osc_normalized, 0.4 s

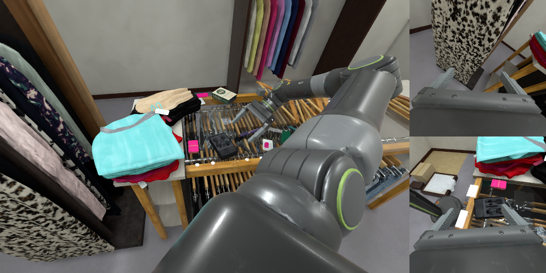R 304 -583 133, 35 67 -66, 89 -47 0, 110. L 550 286 30, 76 -43 -49, -31 -90 32, 110. Camera 103 -67 634, 43 -56 -71, -79 -61 0

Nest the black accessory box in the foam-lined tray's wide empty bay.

done
